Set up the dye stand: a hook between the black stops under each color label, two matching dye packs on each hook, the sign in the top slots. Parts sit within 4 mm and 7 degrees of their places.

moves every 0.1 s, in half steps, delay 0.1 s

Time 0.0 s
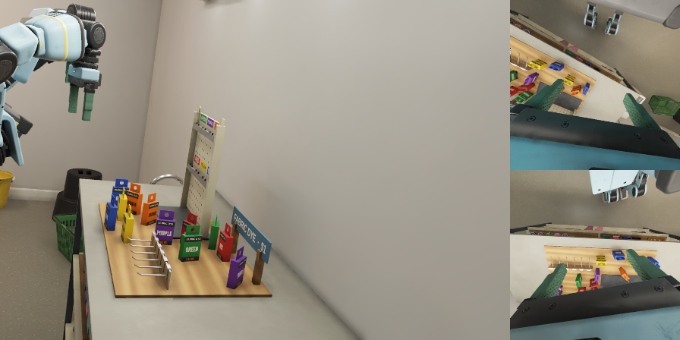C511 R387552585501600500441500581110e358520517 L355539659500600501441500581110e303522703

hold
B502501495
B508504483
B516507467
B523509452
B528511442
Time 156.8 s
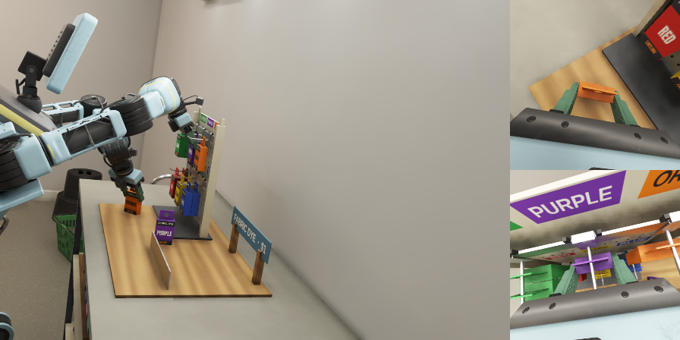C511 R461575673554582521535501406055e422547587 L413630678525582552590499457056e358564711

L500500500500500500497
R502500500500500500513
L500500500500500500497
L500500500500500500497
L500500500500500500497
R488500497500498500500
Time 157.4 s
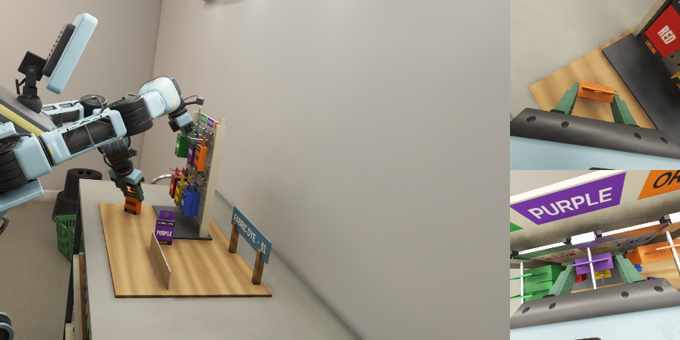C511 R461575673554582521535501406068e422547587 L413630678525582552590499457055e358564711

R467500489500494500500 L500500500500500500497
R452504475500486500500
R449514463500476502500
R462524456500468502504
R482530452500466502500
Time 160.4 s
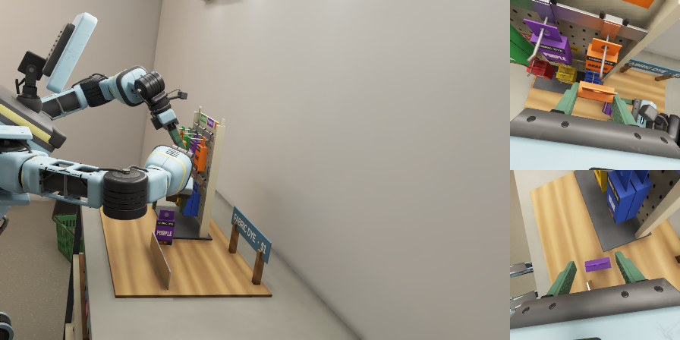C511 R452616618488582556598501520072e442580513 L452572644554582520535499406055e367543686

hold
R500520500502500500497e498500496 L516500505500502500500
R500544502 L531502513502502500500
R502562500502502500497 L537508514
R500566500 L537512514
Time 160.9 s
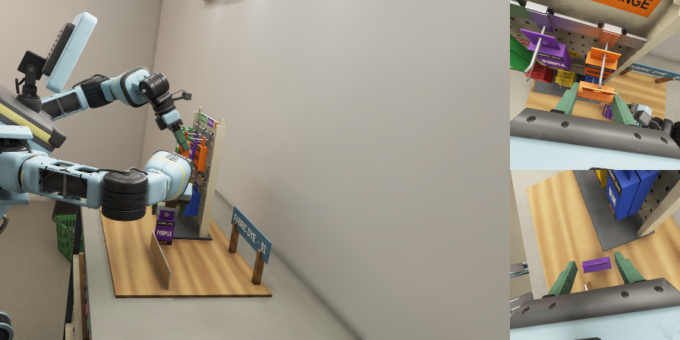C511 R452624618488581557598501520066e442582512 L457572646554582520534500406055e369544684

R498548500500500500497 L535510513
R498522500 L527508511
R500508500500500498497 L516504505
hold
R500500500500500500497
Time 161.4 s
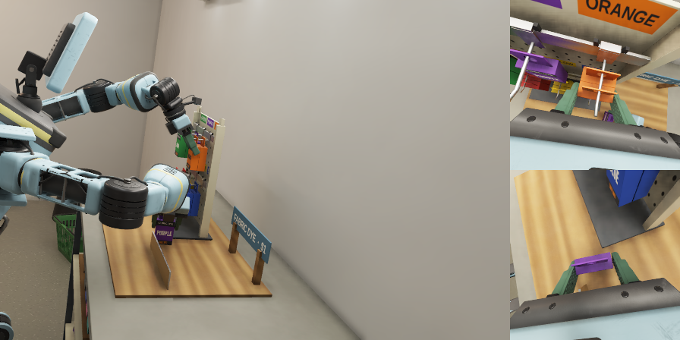C511 R452631618488581557598500519060e442585512 L463574648554582520534500406055e372547681

hold
R500500500500500500497
hold
R500500500500500500497 L500500500500500500513
hold
R500500500500500500497
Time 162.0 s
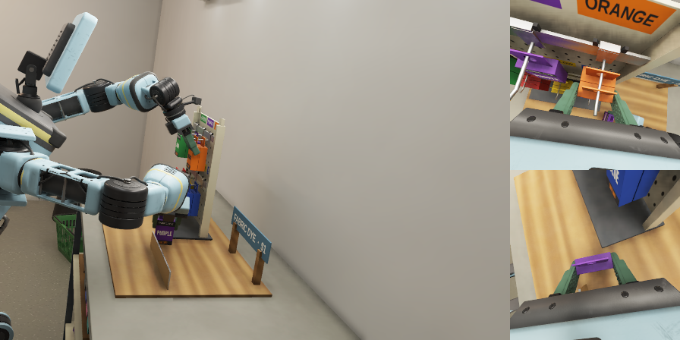C511 R452631618488581557598500519055e442585512 L463574648554582520534500406068e372547681

R500500500500500500497
R500496500500500500497 L496500500
R500476504500502500500 L475500492
R499454508500506500497 L451498487
R494440522500518500500 L427498503
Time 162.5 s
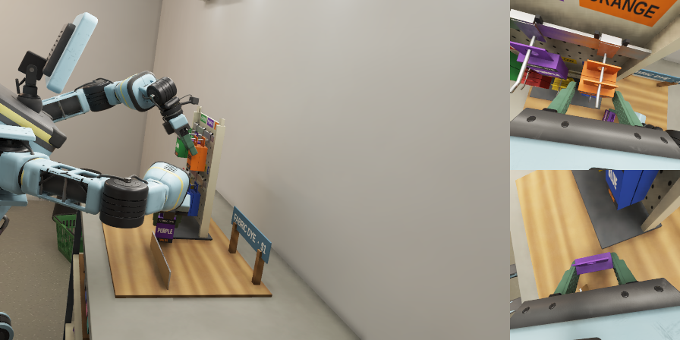C511 R452626619489581557598500517055e442583513 L458574646554582520534500406068e370545685

R491438535500528500500 L413500526
R490442545500534500500e509460533 L414500556
R487448547500536500500e508456539 L420500577
R490452545500536500500 L424502585
R490452543500536500500 L425500587e420506577
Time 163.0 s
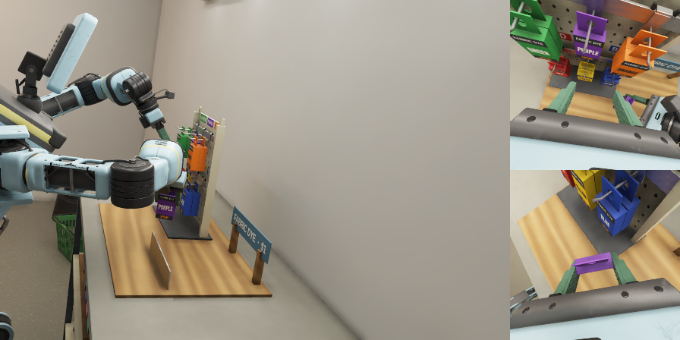C511 R449611630507581558599501487055e444573522 L436574662555581520534500406068e353545706

R490454541500538500500 L426502585e417510570
R488454543500538500500 L426500585e416518564
R488454543500536500500 L426500585e412522558
R488454543500536500500 L428500584
R490452541500536500500 L428500582
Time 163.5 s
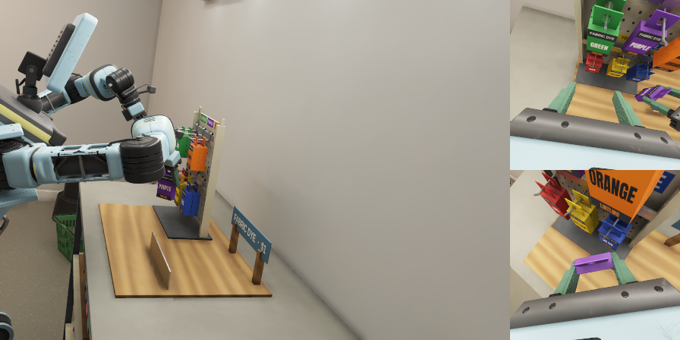C511 R446598642526582552589501454055e444561538 L416574685555581520534500406068e329550724

R488454541500536500500 L430502580
R488454541500536498500 L444500565
R488454541500536498500 L460500544
R488454539502536500500 L478500522
R488454537502536500500e464454567
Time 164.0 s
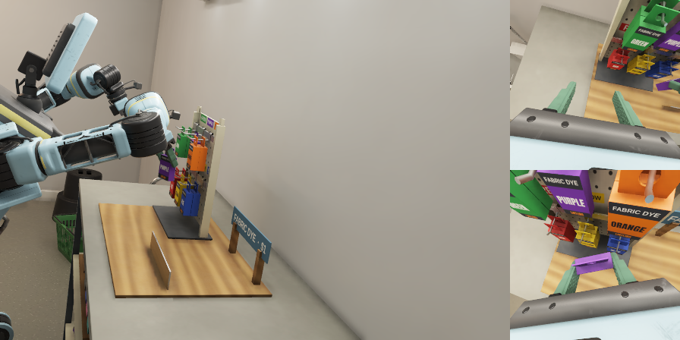C511 R443585653542581540568501427055e438550557 L402574700554581520534500406068e312557730

R488454539500536500500
R488452541500536500500
R490456539500534500500
R497460536500532498500 L500500500498500500500
R513476531500524498500
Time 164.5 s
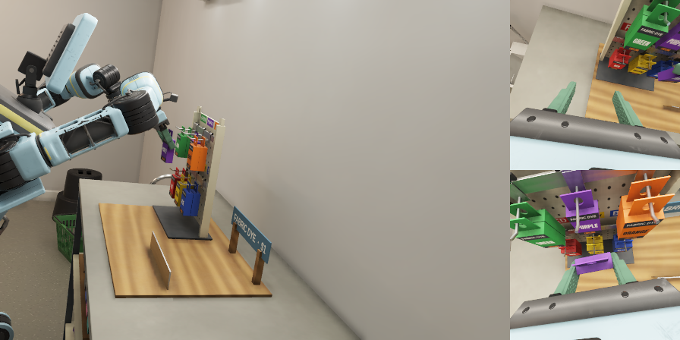C511 R440573664553582524540501408055e426541576 L402574700554582520534500406068e312557730

R526490525500512500500
R521498512500504500500 L502500500
hold
hold
hold
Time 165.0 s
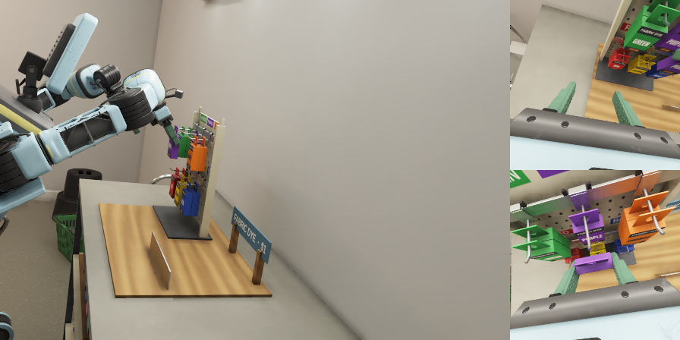C511 R444572667554581521535501406055e424541581 L402574700554582519534500406068e312557730

hold
hold
R516502505
R531506511500502502500
R537510514
R537512514
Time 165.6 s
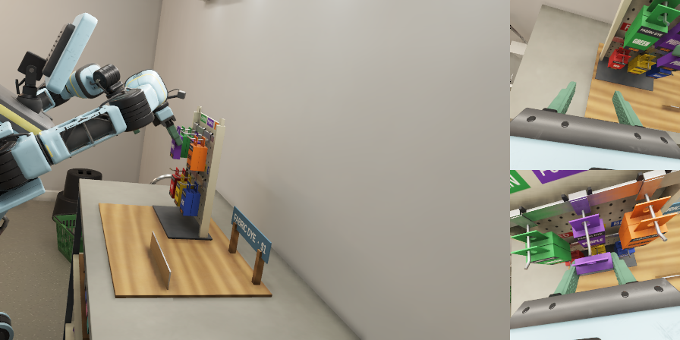C511 R448573668554582520534501406055e424543582 L402574700554582519534500406068e312557730

R533510513
R527506511
R517504508
hold
R500500500
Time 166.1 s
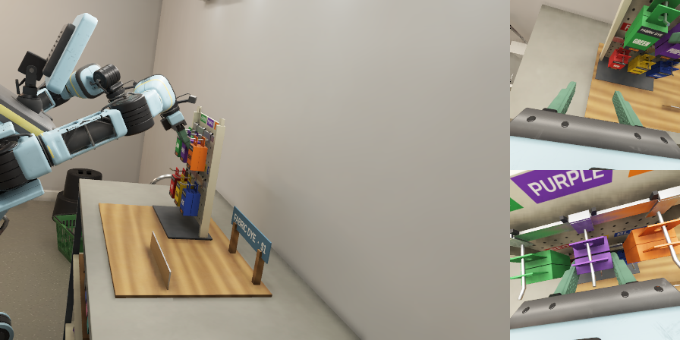C511 R455575671553582520534501406055e424546585 L402574700554582519534500406068e312557730

hold
hold
hold
R500500500500500500513
hold
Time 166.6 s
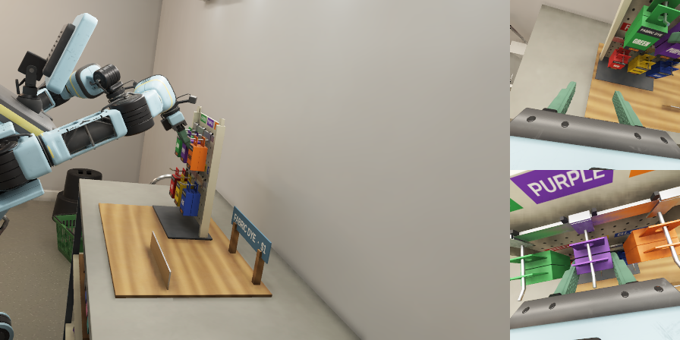C511 R455575671554582521534501406055e424546585 L402574700554582519534500406068e312557730

hold
hold
R496500498
R477500492500498500500
R458500482502494500500
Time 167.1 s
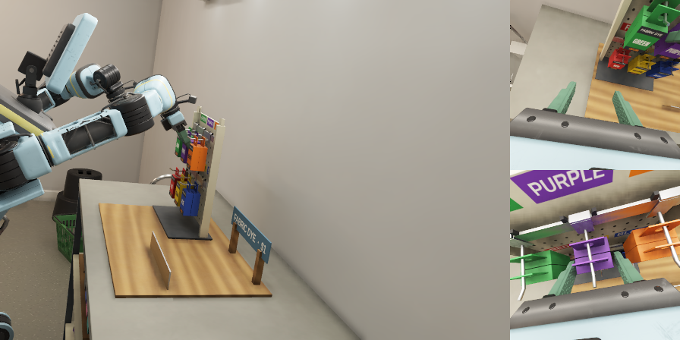C511 R454575671554582521534501406068e424545584 L402574700554582519534500406068e312557730

R455504462502488500500
R469508441502484500462
R503514424502478498500
R530518412502474498500
R543522408502472500500e548526374
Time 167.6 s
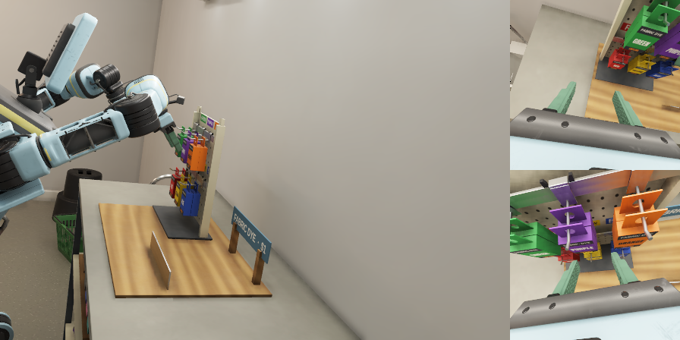C511 R448577656551580530548502412044e435545562 L402574700554582519534499406068e312557730

R545522408504472500500e536528373
R543520408504472498500
R541520407502472498500
R541520407502472498500
R543520410502472498500
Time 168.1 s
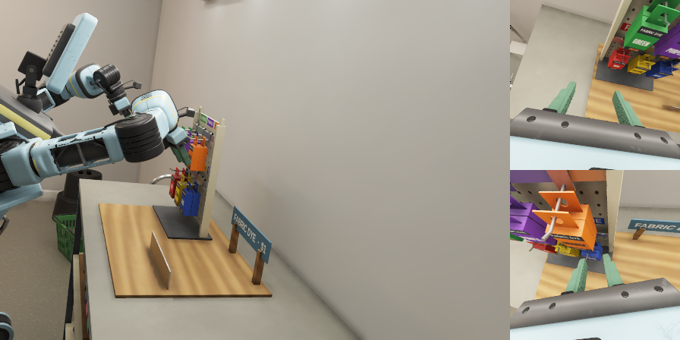C511 R460583631542578546570504428030e441556527 L402574700554582519534499406068e312557730

R543522408502472500500
R543520408504472500500
R541520407504470498500e471544405
R541520409502470498500e466536414 Le496492498
R541522407502472498500e465534426
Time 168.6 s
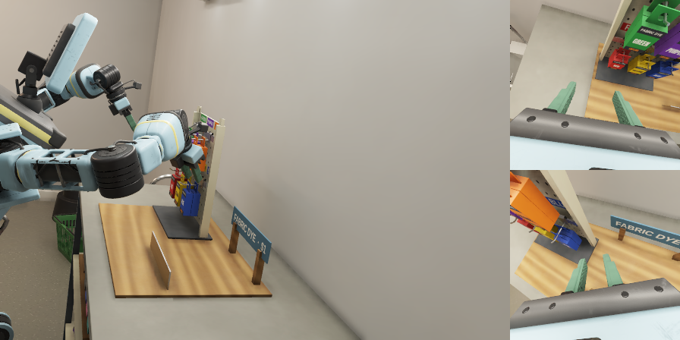C511 R471588605529576558586505450030e435569500 L402574700554582519534500406068e312557730

R541520407504472498500
R541522405502472498500
R541522405502472496500
R541520407504470496500
R541520405504470498500
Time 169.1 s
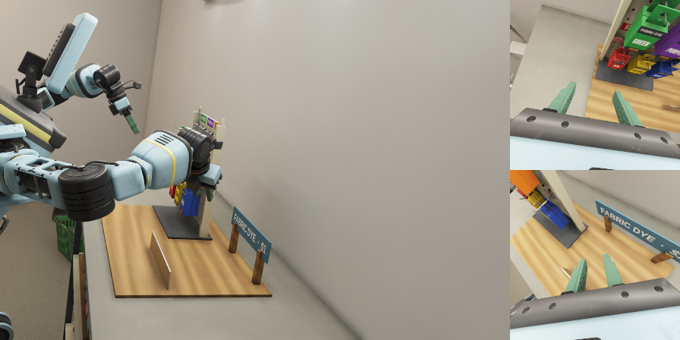C511 R482594579515573566597504474030e426577486 L402574700554582519534500406068e312556730

R541522405502472498500
R539522407502472498500
R539520409502472498500
R536520413502474496500e513498515 Le500500500
R528520434502480496500e513496513
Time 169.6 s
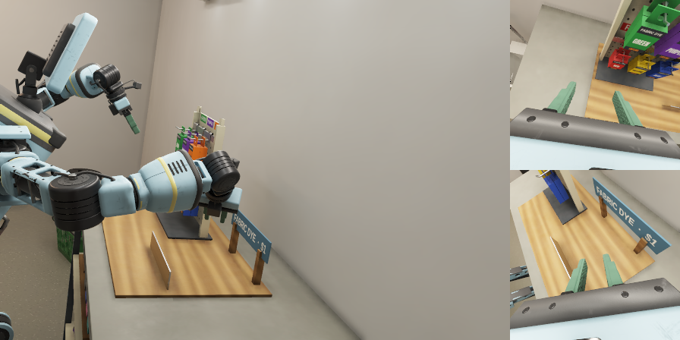C511 R493599553498571571600503501030e426579486 L402574700554582519534500406068e312556730

R518516460500486498500
R508510483
R502504496
hold
hold
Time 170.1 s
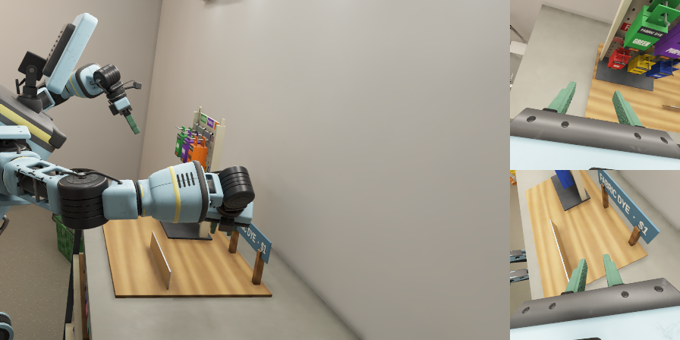C511 R496602546492571570600502509030e428579488 L402574700554582519534500406068e312556730

B501500501
B504500510
B510498527
B518497544
B523496555
B525496560
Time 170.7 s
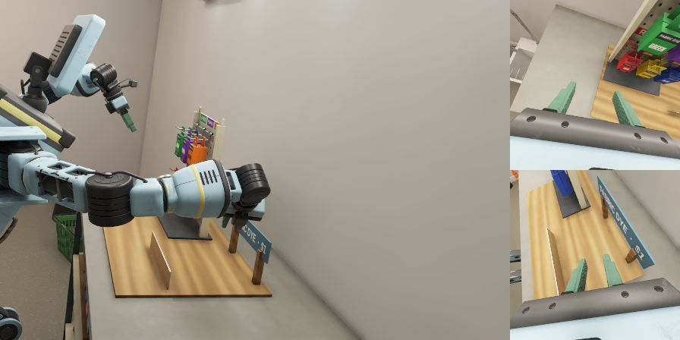C511 R506602569484571569598501521030e445579504 L395574712552582526545500411068e302556731

B523497557
B518498546
B511498529
B504499511
hold
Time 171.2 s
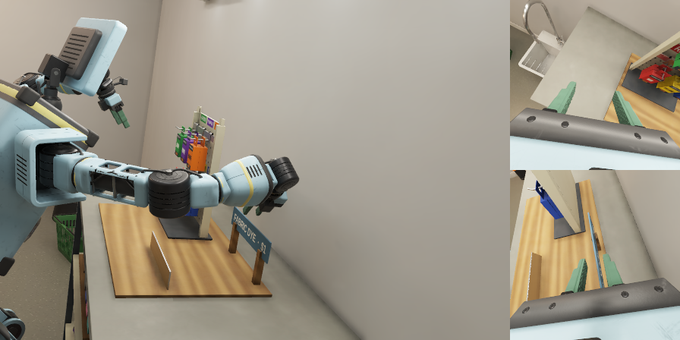C511 R515602601474571566594502535030e464579527 L384574725547582533558499418068e289556730

hold
hold
hold
hold
hold
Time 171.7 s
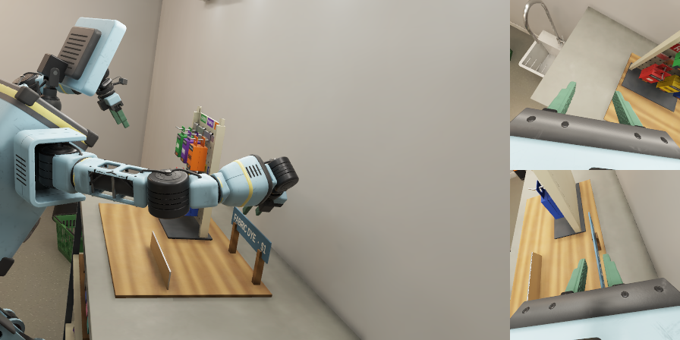C511 R515602600475571566594501535030e463579526 L384574725547582533557500418068e289556730

R500502500
R502518498
R504534496502500498500
R502542496
R500544498
R500542500
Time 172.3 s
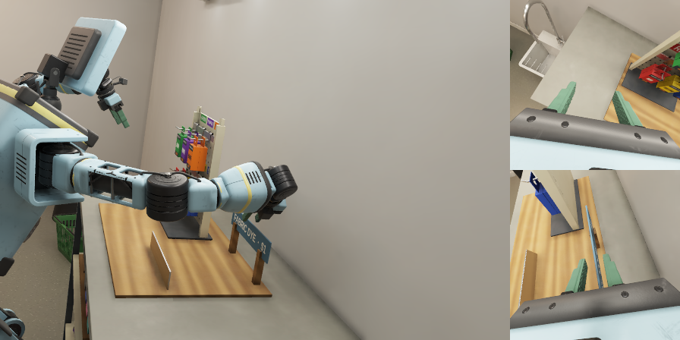C511 R515609599475570567594500535030e463582525 L384574725547582533557500418068e289556730

R500534500
R500520500
hold
hold
R500498500500500500470
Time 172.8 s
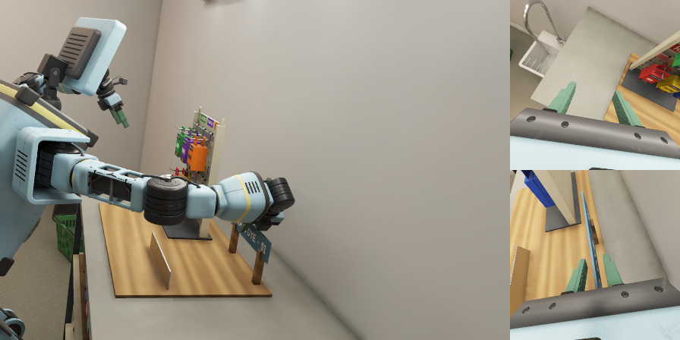C511 R515616599475570567594500534030e463583524 L384574725547582533557500418068e289556730

hold
hold
hold
hold
hold
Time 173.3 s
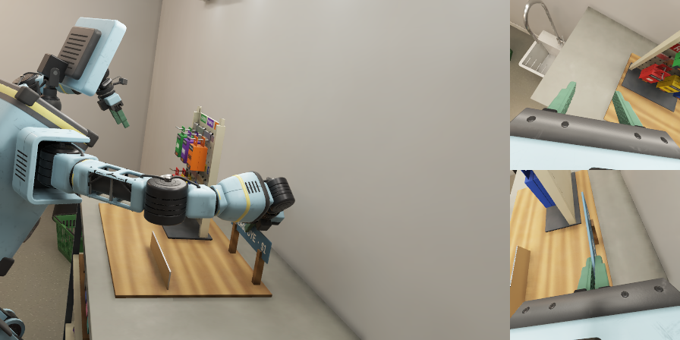C511 R515615599475570567594500534003e463583525 L384574725547582533557500418068e289556730

R500474500
R500446500
R498418504
R495398508
R493390513
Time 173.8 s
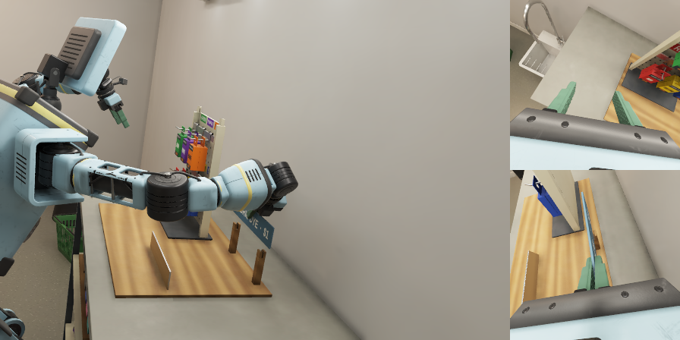C511 R515599600475570567594500534003e464579527 L384574725547582533557500418068e289556730

R488392519e506460527
R483394527
R479396534
R474402544
R469406551
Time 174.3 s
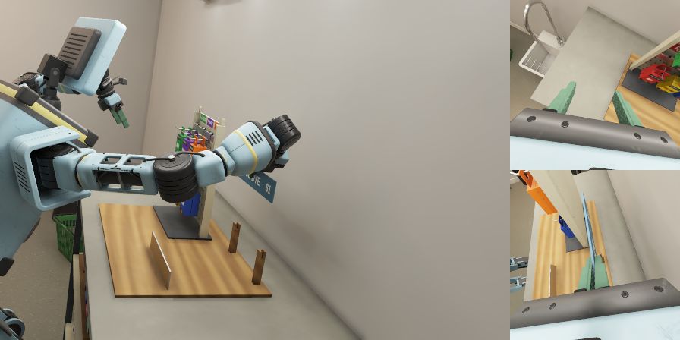C511 R510570608475570567594500535003e466568536 L384574725547582533557500418068e289556730

R464414557
R460420562
R455424568
R453428570e493454548
R451432576500500498500e489452549
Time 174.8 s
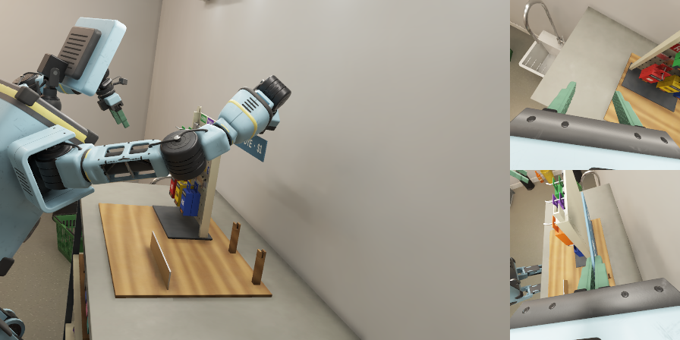C511 R499548625475570567594501535003e466557549 L384574725547582533557500418068e289556730

R450436578
R450444580
R448448581
R446452583
R444456585
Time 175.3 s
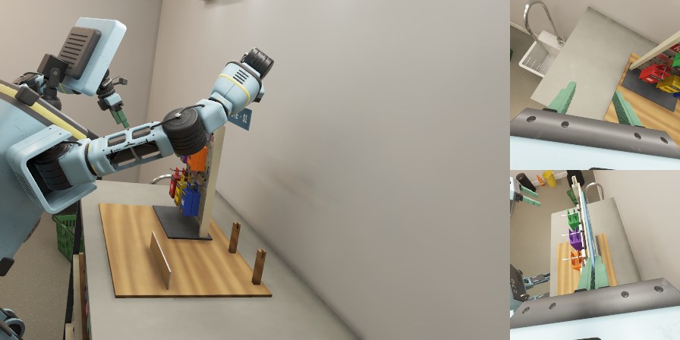C511 R485533647475571566594500535003e462545566 L384574725547582533557500418068e289556730

R443462587
R443468589502502500500
R447488591
R453506588
R465518573
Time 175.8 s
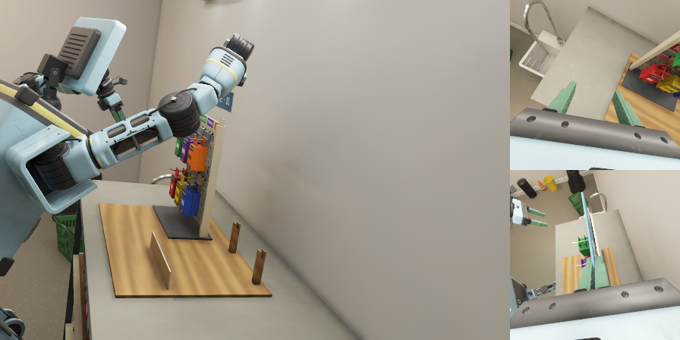C511 R470527671475570567594500534003e454539585 L384574725547582533557500418068e289556730

R477522550
R490514523
R497504506
hold
hold
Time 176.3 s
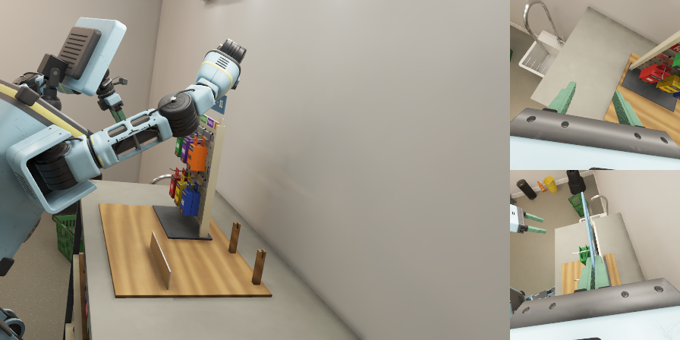C511 R467530678475570567594500534003e454540588 L384574725547582533557500418068e289556730

hold
R500506498500498500500
R500510496
R500512498e507502489
R500512500
R500514500
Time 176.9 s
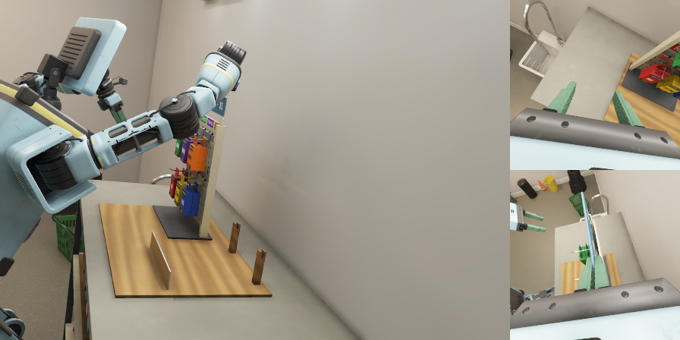C511 R467533678475570567594500535003e455541586 L384574725547582533557500418068e289556730

R500518500
R500520498
R500520498
R500518500
R500516500
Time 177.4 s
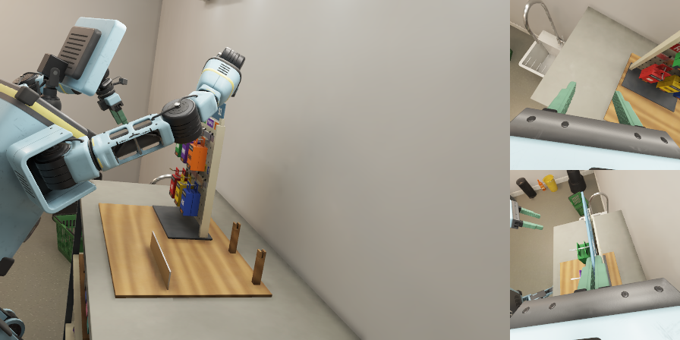C511 R467538678475570567594500535003e458545583 L384574725547582533557500418068e289556730

R500510500
hold
hold
R500500500
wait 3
R500500500500500500517
hold
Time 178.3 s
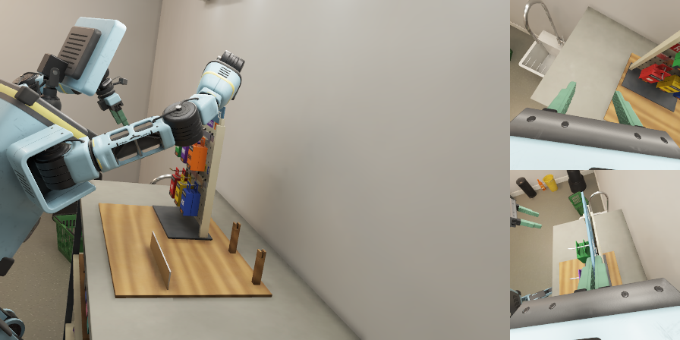C511 R467539678475570567594500535008e459545583 L384574725547582533557500418068e289556730

hold
hold
R500492500
R500474500
R496456496
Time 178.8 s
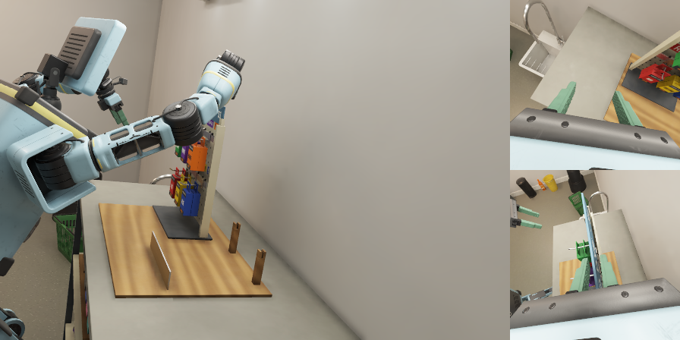C511 R467537678475570567594500535020e457544584 L384574725547582533557500418068e289556730

R489448485
R479454468500500500540
R465472442
R455490421
R450498415
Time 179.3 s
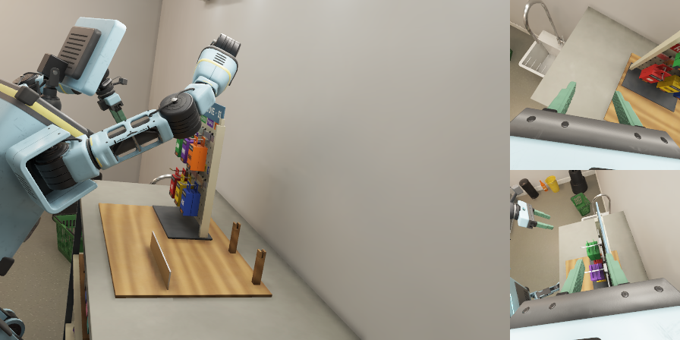C511 R460528666475570567594500535054e458541575 L384574725547582533557500418068e289556730

R448496417
R447496419
R453496427e511518445
R461494450e505510468
R470492475
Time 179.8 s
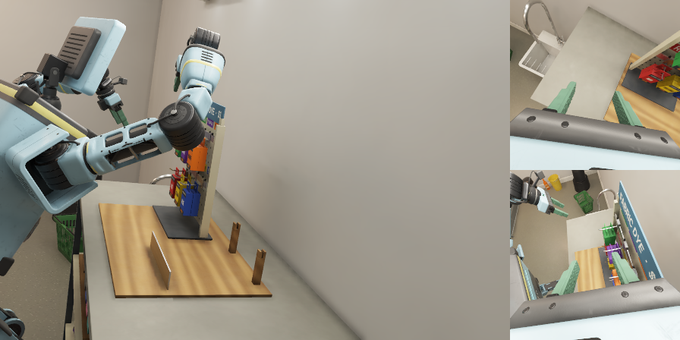C511 R446526647475570567594500535060e461544558 L384574725547582533557500418068e289556730

R483496490
hold
hold
R502500500
hold
